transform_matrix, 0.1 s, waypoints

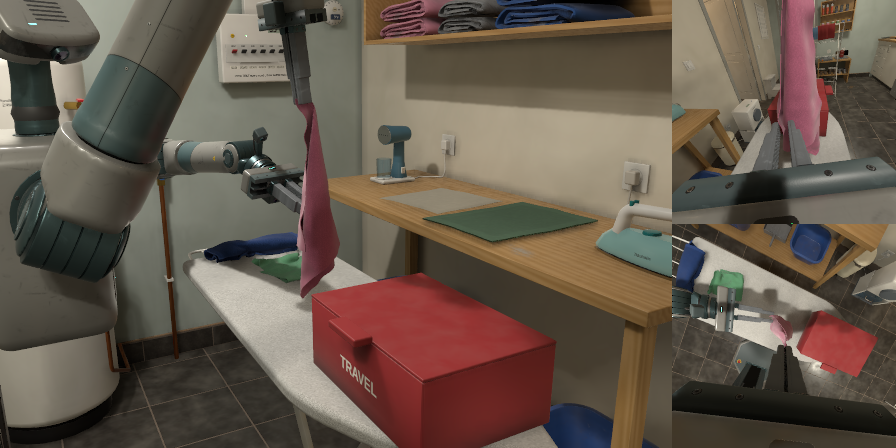R 474 -29 1317, 11 -3 -99, 27 -96 5, 2. L 521 31 1090, 25 -91 -34, -96 -26 1, 16. Base. Camera 37 -1008 1369, 44 86 -25, 89 -46 -2
right matrix: 0.958 0.266 0.109 0.474 0.270 -0.963 -0.026 -0.029 0.098 0.054 -0.994 1.317; gripper: 0.002
left matrix: 0.094 -0.965 0.247 0.521 -0.324 -0.264 -0.909 0.031 0.941 0.005 -0.337 1.090; gripper: 0.016
base: 0.000 0.000 0.000

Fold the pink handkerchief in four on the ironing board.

right matrix: 0.954 0.279 0.105 0.474 0.283 -0.959 -0.021 -0.029 0.095 0.050 -0.994 1.317; gripper: 0.003
left matrix: 0.092 -0.968 0.234 0.523 -0.331 -0.251 -0.910 0.029 0.939 0.006 -0.344 1.090; gripper: 0.009
